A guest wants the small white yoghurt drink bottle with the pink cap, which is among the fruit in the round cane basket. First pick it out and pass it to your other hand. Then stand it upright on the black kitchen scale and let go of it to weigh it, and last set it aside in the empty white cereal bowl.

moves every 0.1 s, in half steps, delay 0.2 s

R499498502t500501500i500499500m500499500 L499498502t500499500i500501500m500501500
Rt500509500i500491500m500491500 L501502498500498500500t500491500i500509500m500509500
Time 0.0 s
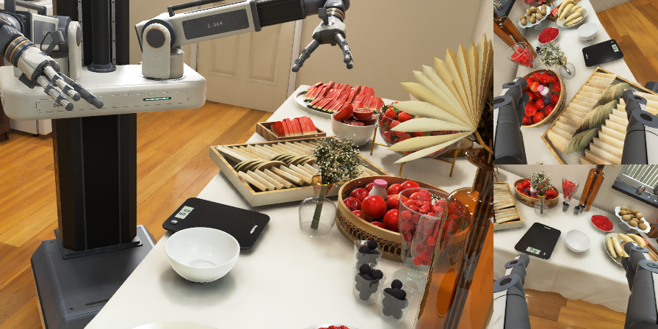C524 R425589518584548473489466406126t500425646i512574647m488574647e372565558 L557583613480561424416530546126t500575645i512426647m488426647e546553663

Rt500512500i500488500m500488500 L506506492501494503500t500488500i500512500m500512500
Rt500511500i500489500m500489500 L512516481503488504500t500489500i500511500m500511500
R498498499t500508499i500490499m500490499 L520526474503482506500t500491500i500511500m500511500
Rt500507500i500489500m500489500 L527536467504474509500t500493500i500511500m500511500
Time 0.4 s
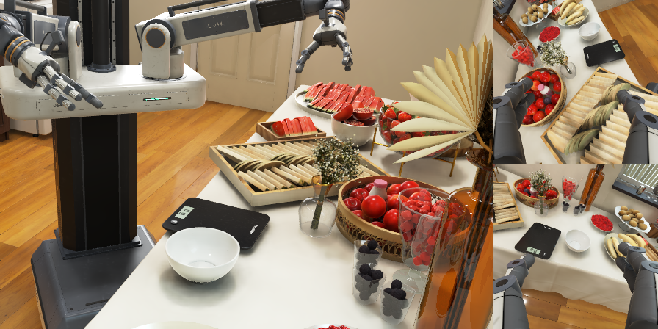C524 R425589518584548473489466406109t500436646i512562647m488562647e372565559 L559585611482562423414528543110t500564646i512437647m488437647e546554661

Rt500506500i500489500m500489500 L533542459506468510500t500494500i500511500m500511500
Rt500506500i500495500m500495500 L536548453508466511500t500494500i500511500m500511500
Rt500507500i500496500m500496500 L539550453508466511500t500494500i500504500m500504500
R499498502t500508500i500496500m500496500 L540550451508464511500t500493500i500504500m500504500
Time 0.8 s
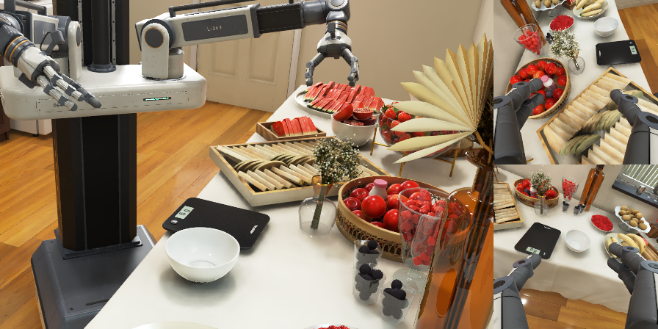C524 R425589518584548473489466406090t500444646i512551647m488551647e372565558 L565593603493564423405520526089t500556646i512450647m488450647e546560655

Rt500499500i500497500m500497500 L540548451508464511500t500492500i500503500m500503500
Rt500507501i500490500m500490500 L539552448508464511500t500498500i500506500m500506500
Rt500502500i500499500m500499500 L540554446508464511500i500502500m500502500
Rt500501500i500499500m500499500 L541558444507464513500t500500499
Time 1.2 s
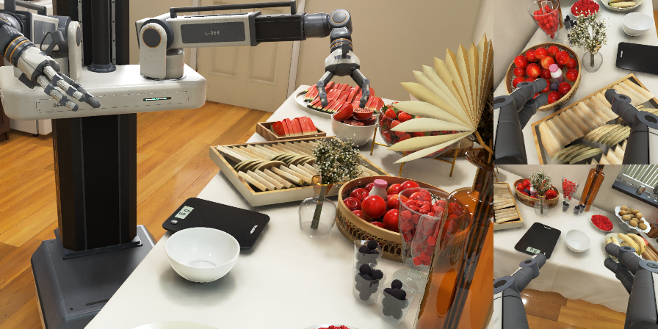C524 R425589518584548473489466406081t500448646i512547647m488547647e372565558 L574604592506568427401511502077t500549646i512454647m488454647e547567645

Rt500500499i500503500m500503500 L542560441507464513500t500491499i500506499m500506499
L542566438506466510500t500497500i500499500m500499500
L538568436505470507500t500499500
Rt500501500 L533564441504480505500
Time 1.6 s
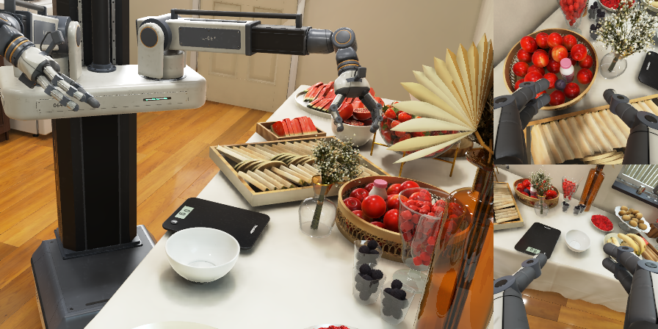C524 R425589518584548473489466406078t500451646i512546647m488546647e372565558 L583617580517572433402502478069t500544645i512458646m488458646e550575631

L525556448503488504500
L516544461
L508530472
L503516486
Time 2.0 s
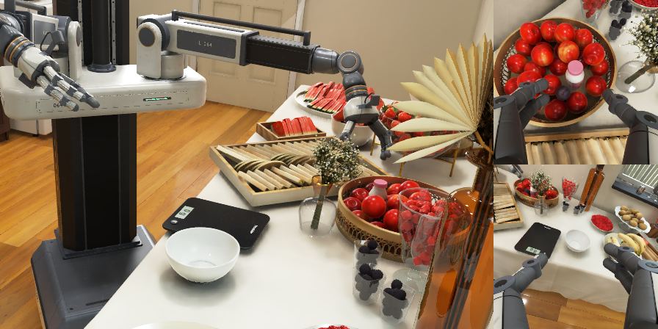C524 R425589518584548473489466406078t500452646i512547647m488547647e372565558 L589630569521574436405500469075t500546645i512455647m488455647e554584620

L501504494
hold
hold
hold
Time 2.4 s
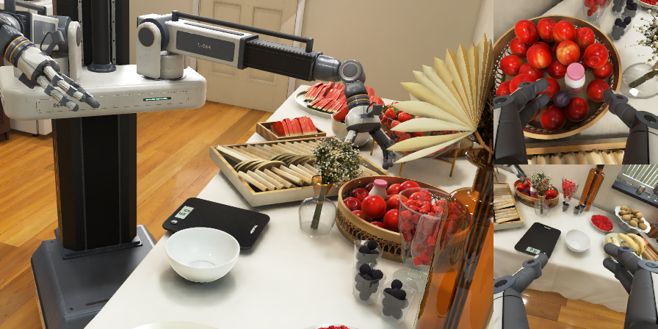C524 R425589518584548473489466406078t500452646i512547647m488547647e372565558 L590632567521574436405500469075t500546645i512455647m488455647e555586618

hold
hold
R498496504 L498494504
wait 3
L500504496t500495500i500505500m500505500
L504514488
L507526479t500495500
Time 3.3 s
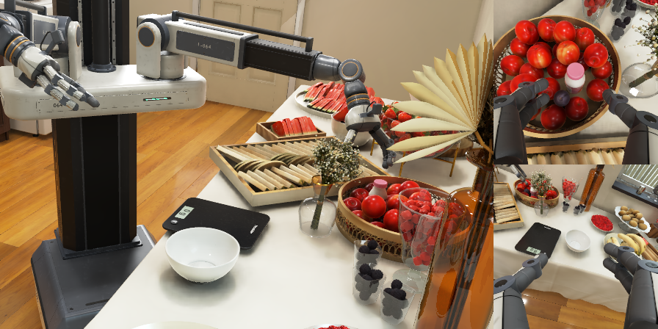C524 R425589518584548473489466406078t500452646i512547647m488547647e372565559 L589632568521574436405500469075t500546645i512455647m488455647e555586618

L509536471t500495500i500505500m500505500
L511542465t500497500i500502500m500502500
L511544465t500490499i500508499m500508499
L510538472t500497500i500502500m500502500
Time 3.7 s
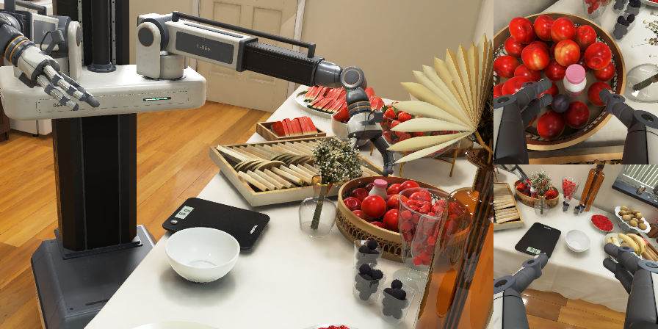C524 R425589518584548473489466406078t500452646i512547647m488547647e372565559 L591638563521574436405500469063t500540645i512461647m488461647e557592613

L508528477t500490499i500508499m500508499
L505520482t500503500i500499500m500499500
L503516486i500498500m500498500
hold
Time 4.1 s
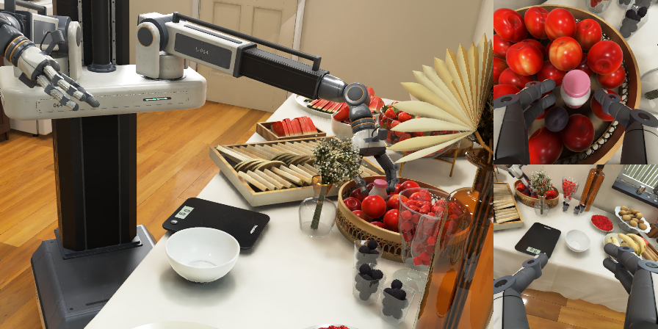C524 R425589518584548473489466406078t500452646i512547647m488547647e372565559 L593646557521574436405500469050t500533645i512466646m488466646e559598608

hold
hold
hold
Lt500496500i500504500m500504500
Lt500495500i500505500m500505500
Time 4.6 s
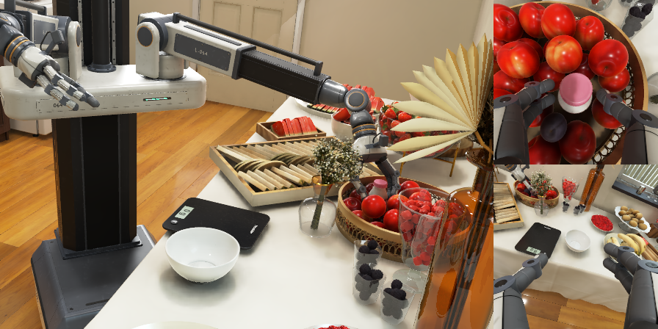C524 R425589518584548473489466406078t500452646i512547647m488547647e372565559 L594648555521574436405500469057t500538645i512463646m488463646e560600607

hold
Lt500495500i500505500m500505500
Lt500496500i500505500m500505500
Lt500496500i500505500m500505500
Lt500496500i500505500m500505500
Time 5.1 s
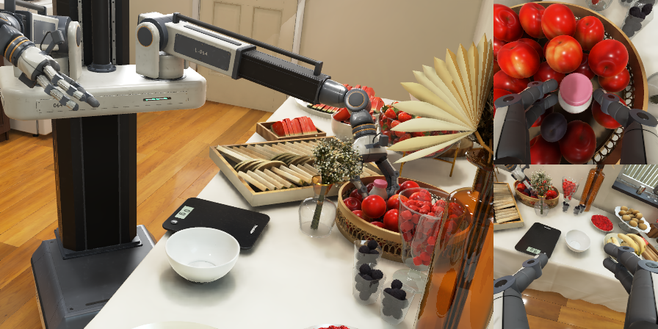C524 R425589518584548473489466406078t500452646i512547647m488547647e372565559 L594647555521574436405500469046t500532645i512469647m488469647e560600607

Lt500496500i500505500m500505500
Lt500501500i500505500m500499500
Li500505500m500499500
Lt500497499i500501499m500503499
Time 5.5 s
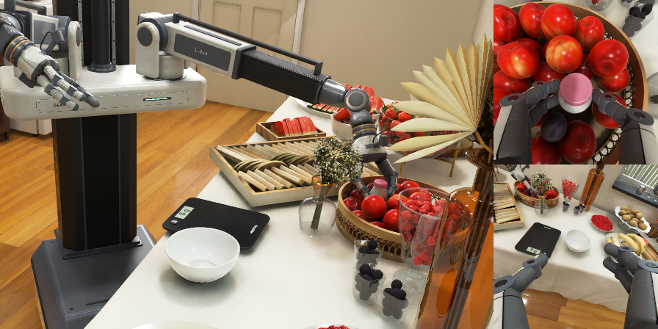C524 R425589518584548473489466406078t500452646i512547647m488547647e372565559 L594647555521574436405500469039t500529645i512474647m488472647e560599607

Lt500491498i500503499m500506499
L499496502i500502499
L499484502t500494499
L498470504t500494499i500504499m500506499
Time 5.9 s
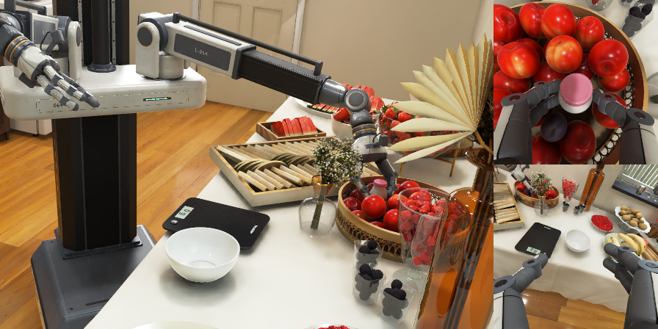C524 R425589518584548473489466406078t500452646i512547647m488547647e372565559 L594647555521574436405500469038t500528645i512475646m488472647e560599607

L499450506t500493499i500506499m500507499
L498436508
R504500502 L494416511t500492498m500507498
R510504503503500499500 L490402515
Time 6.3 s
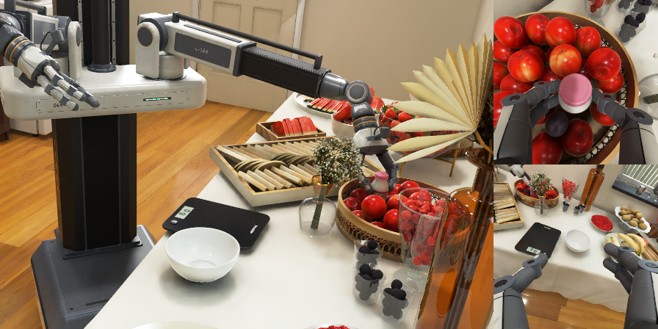C524 R425589518584548473489466406078t500452646i512547647m488547647e372565559 L594639556521574436405500468037t500528645i512475646m488473647e559592608

R519508508504500500500 L475400530500504500500
R527512510506500501500 L456414545500510500500
R536516512507498499500 L434444560500516500500m500508498
R545522513510498498500 L417472567500518500500t500490498i500507498
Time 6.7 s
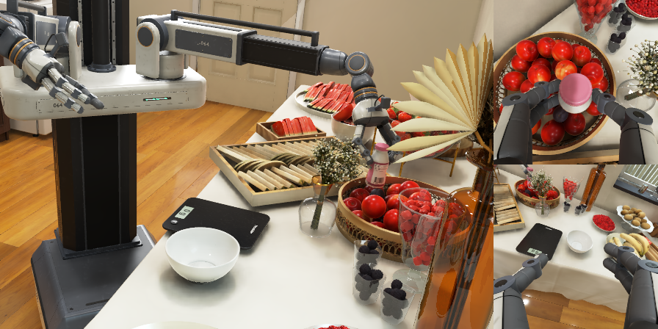C524 R429591519584549475490469406078t500452646i512547647m488547647e375566559 L589621562519574436404500471037t500528645i512475647m488473646e555577613

R555526515512498499500 L404490562500520500500t500489497i500508498m500509498
R560528518513500500500 L395496549500522500500
R562530519513500500500 L391498526499522502500
R563532517513498500500 L388498507499520502500
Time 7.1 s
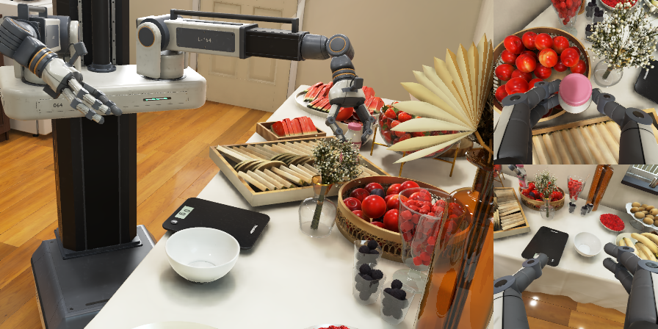C524 R439596522584550480491477403078t500452646i512547647m488547647e383570559 L570618574511574434401501484037t500528645i512475646m488473646e541574625

R563532517513498500500 L389498482500520500500
R563530517514498499500 L392500465500520500500
R562532519514498499500 L397500450502518501500
R563532517513498500500 L402500442501516503500
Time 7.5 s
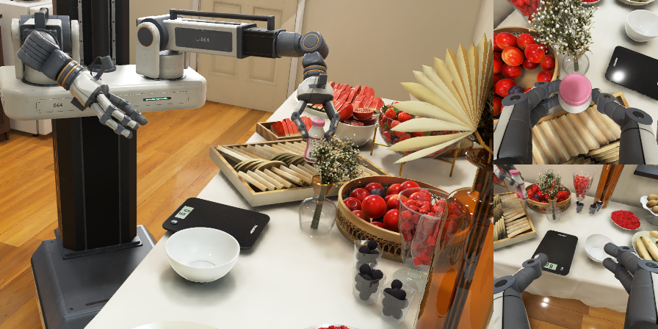C524 R453603526584552486492486401078t500452646i512547647m488547647e393574558 L548618571502574433400501498037t500528645i512475646m488473646e526575625

R565532518512500499500 L406498434500516500500
R565530518510500498500 L410498430500516500500
R562530519509500500500 L412498427500516500500
R560530518506498501500 L413498425499514502500
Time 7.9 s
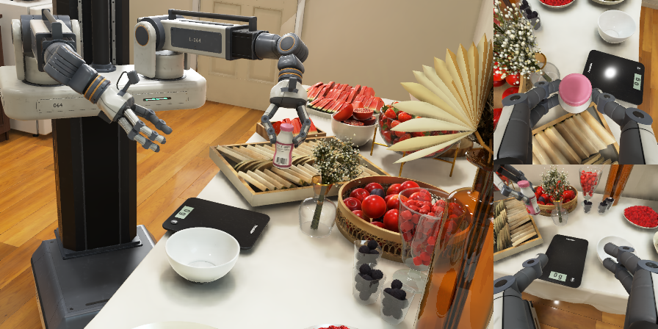C524 R466610529585552491492495400078t500452646i512547647m488547647e404580558 L528618558494575434400501509037t500528645i512475646m488473646e513575615

R557528516 L415500426499514502500
R551524515503500499500 L418498428497514501500
R543518513 L427498437498512499500
R533514511503500499500 L439498448500510500500
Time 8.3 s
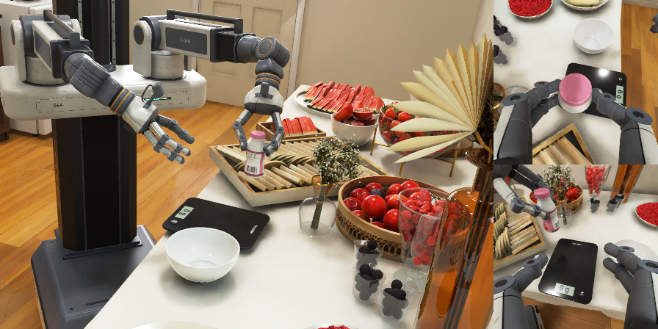C524 R478616532585553493493499400078t500452646i512547647m488547647e414584558 L511619543487575435402500519037t500528645i512475646m488473646e503575602

R524510510 L457498462
R515506506 L470496475499504502500
R507502504 L483496489
hold
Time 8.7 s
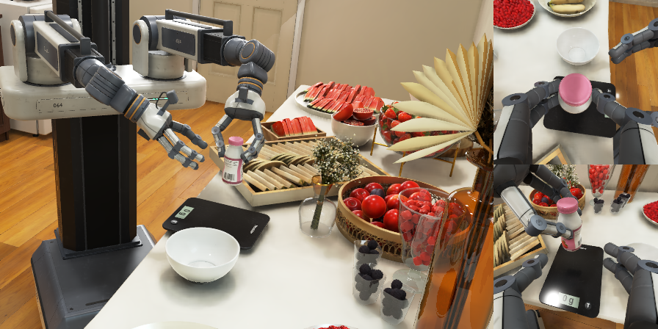C524 R484619534585553494493500400078t500452646i512547647m488547647e418586559 L501619534484575435403500524037t500528645i512475646m488473646e498575595

hold
hold
R510502503t500505500i500495500m500495500
R522510500
R540520501
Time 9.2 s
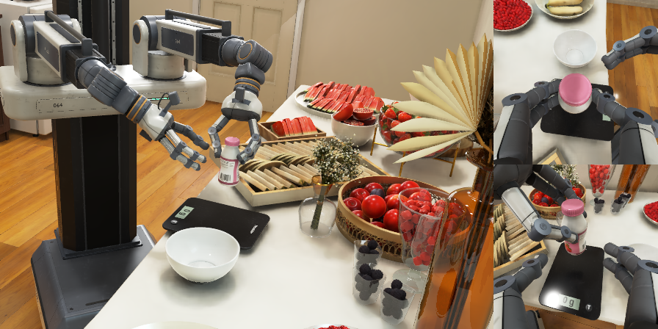C524 R484620534585553494493500400076t500453646i512546647m488546647e419587559 L501618534483574435403500524037t500528645i512475646m488473646e497575594

R551526498t500504500i500495500m500495500
R555526499t500504500i500495500m500495500
R550524499t500504500i500495500m500495500
R538518502t500505500i500495500m500495500
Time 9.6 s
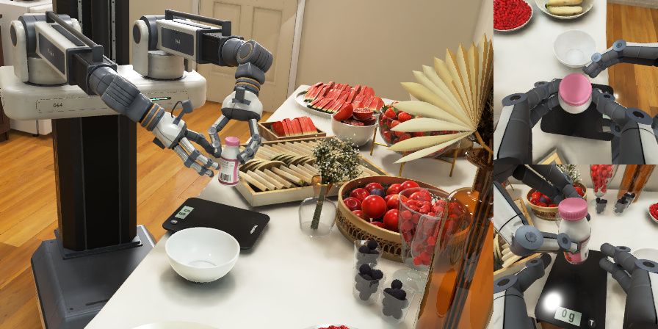C524 R494625534585553494493500400065t500458646i512540647m488540647e427591558 L501619534483574435403500524037t500528645i512475646m488473646e497575594

R527512501t500505500i500495500m500495500
R513504500t500505500i500495500m500495500
R504500502t500505500i500495500m500495500
Rt500505500i500495500m500495500
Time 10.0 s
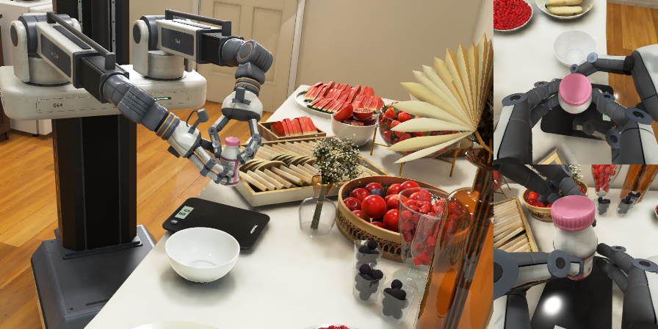C524 R500628533585553494493500400054t500464646i512535647m488535647e433594557 L501619534483574435403500524037t500528645i512475646m488473646e497575594

Rt500505500i500494500m500494500
Rt500505500i500494500m500494500
Rt500505500i500494500m500494500
Rt500505500i500494500m500494500
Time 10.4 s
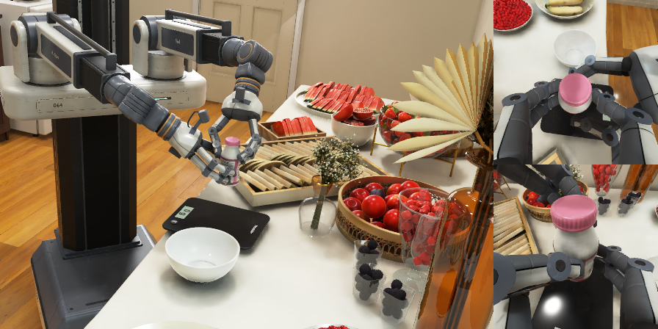C524 R500628534585553494493500400042t500469646i512528647m488529647e433594557 L501619534483574435403500524037t500528645i512475647m488473646e497575594

Rt500506500i500494500m500500499
Rt500501499i500499499m500498499
Rt500505498i500496498m500495498
Rt500509497i500493498m500490498
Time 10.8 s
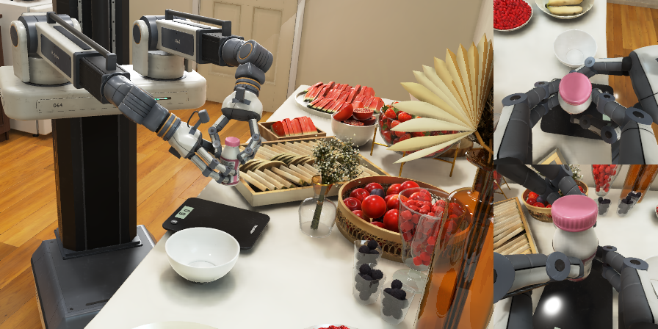C524 R500628534585553494493500400037t500472646i512525647m488528647e433594557 L501619534483574435403500524037t500528645i512475647m488473646e497575594

Rt500512497i500491498m500489498
Ri500491498
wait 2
Lt500495499i500504499m500505499
L499496502t500499500i500501500m500501500
Lt500502500i500498500m500498500
L499494502t500502500i500497500m500497500
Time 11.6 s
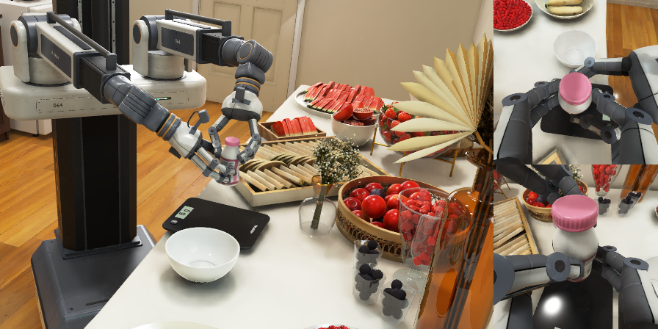C524 R500628534585553494493500400035t500473645i512524647m488526647e433594557 L501618534483574435403499524037t500528645i512475647m488473646e497575594

L499494502t500503500i500496500m500496500
L500492504t500508500i500490500m500492500
L502486513t500516500i500483500m500485500
R499500502 L504474522t500522500i500476500m500478500
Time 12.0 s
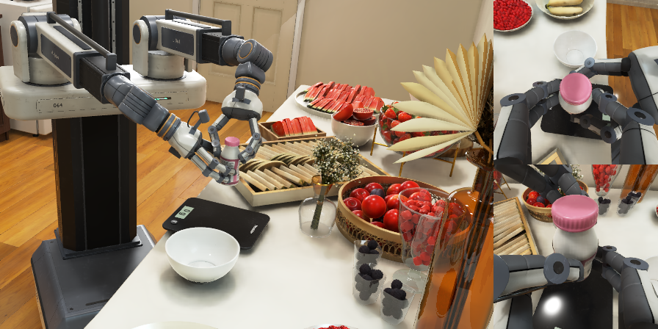C524 R500628534585553494493500400035t500473645i512524647m488526647e433594557 L501618534483574435403500524044t500531645i512472647m488469647e497575594

R499510502500504500500 L508458536t500517500m500483500
R499524502500508500500 L514442550
R500546504499514502500 L524428562501496498500
R500564504497520501500 L533418567501490498500
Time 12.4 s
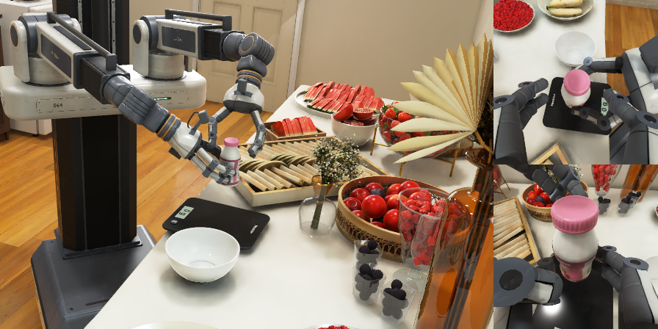C524 R500630534585553493491500400035t500473645i512524647m488526647e433596558 L502612539484574435403500524086t500552646i512449647m488449647e498569600

R499572506497522501500 L542414565502484501500
R500566504498520499500 L552414564502480501500
R498552504500516500500 L555414563503476499500
R498536504500512500500 L555416563503476499500
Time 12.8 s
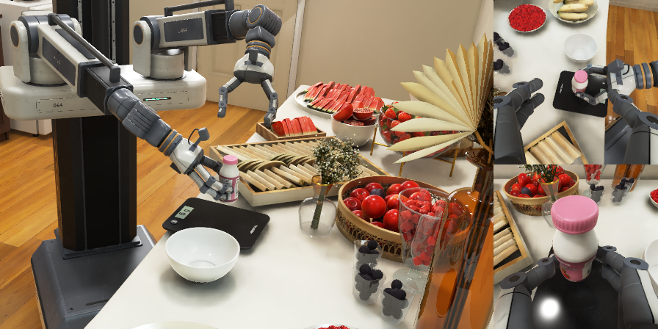C524 R500643534583553481478499402035t500473645i512524647m488526647e434607565 L510596552489575435401500516090t500554646i512447647m488448647e502556611

R499516502 L550422569504474500500
R499504502 L540432573504472500500
L527454560503472499500
L516476538503472499500
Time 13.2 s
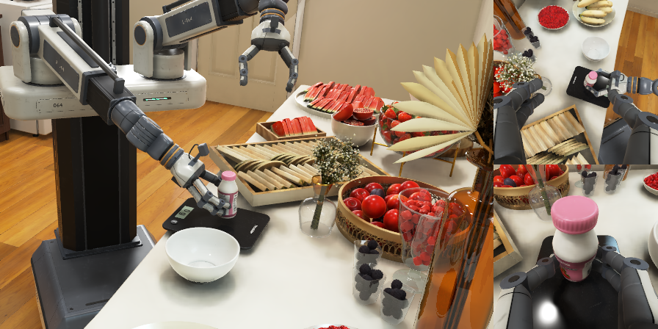C524 R500650534581553476472499404035t500473645i512524647m488526647e434611567 L521580565500576436400499499090t500554646i512447647m488448647e504543622

L509492518503478499500
L503498508503484499500
hold
hold
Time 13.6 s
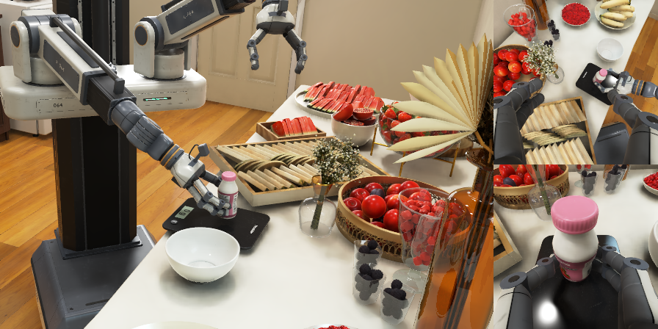C524 R500650534581553476472499404035t500473645i512524647m488526647e434611567 L525576573512577438402500482090t500554646i512447647m488448647e501541625

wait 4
L497498501
hold
hold
hold
R499506502497500501500
R499512502
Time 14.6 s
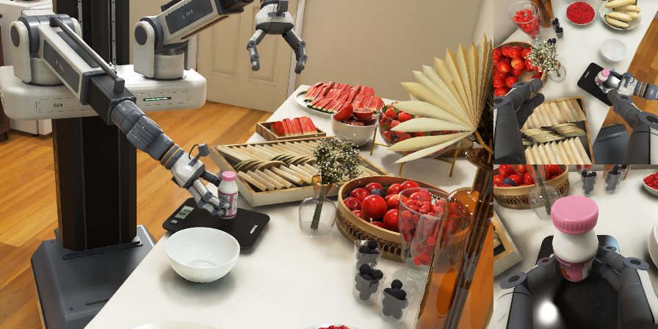C524 R500650534581553476472499404035t500473645i512524647m488526647e434611567 L525576573513578439402500479090t500554646i512447647m488448647e501541625

R499514502497498501500
R499514502497498501500
R499512502497498501500
R499510502497498501500
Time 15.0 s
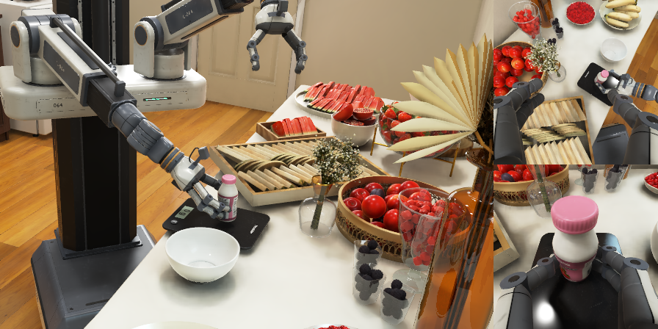C524 R500653534581553475473497404035t500473645i512524647m488526647e434613567 L525576573513578439402500479090t500554646i512447647m488448647e501541625

hold
hold
R499498502
hold
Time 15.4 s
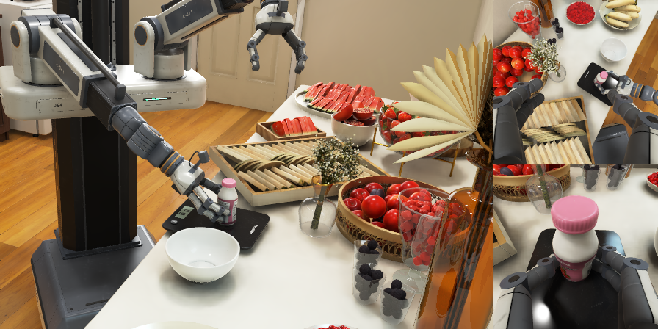C524 R500654534581553475473496404035t500473645i512524647m488526647e435614567 L525576573513578439402500479090t500554646i512447647m488448647e501541625

hold
Rt500506499i500496499m500495499
R500496500t500499500i500499500m500499500
Rt500499500i500502500m500502500
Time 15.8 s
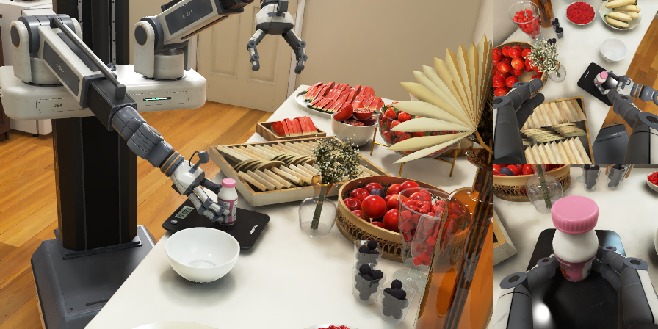C524 R500655534581553475473496404035t500473645i512524647m488526647e435615567 L525576573513578439402500479090t500554646i512447647m488448647e501541625

Rt500498500i500503500m500503500
R497496501t500497500i500504500m500504500
Rt500492500i500509500m500507500
R489492503t500485500i500516500m500515500
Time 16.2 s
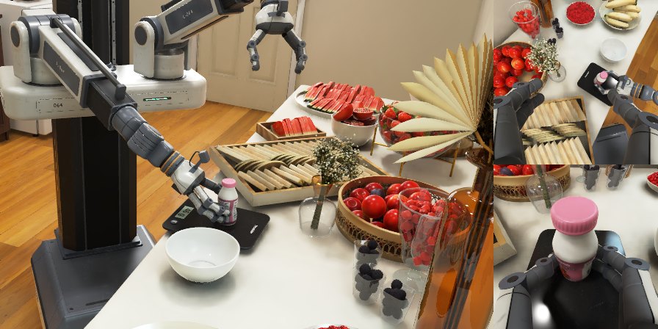C524 R501654534581553475473496404040t500470646i512527647m488529647e435614567 L525576573513578439402500479090t500554646i512447647m488448647e501541625

R480484508t500485500i500517500m500515500
R467470512501502503500
R458458516503506506500
R462444521507512513500
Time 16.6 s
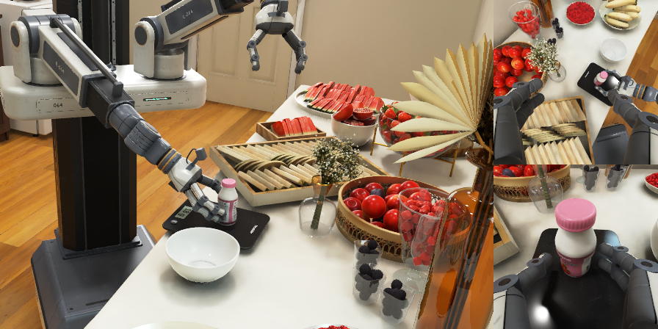C524 R497652535580554475473496404071t500455646i512543647m488543647e432612569 L525576573513578439402500479090t500554646i512447647m488448647e501541625

R474434520511518517500
R486434518514522521500
R493438514513524523500
R496446512512522520500
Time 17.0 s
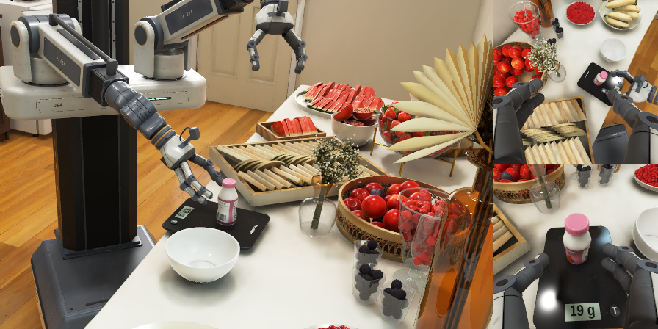C524 R491640539571564471463499407074t500454646i512545647m488545647e430597575 L525576573513578439402500479090t500554646i512447647m488448647e501541625

R498454508509518516500
R497466505507514513500
R498476504504510509500
R496488503
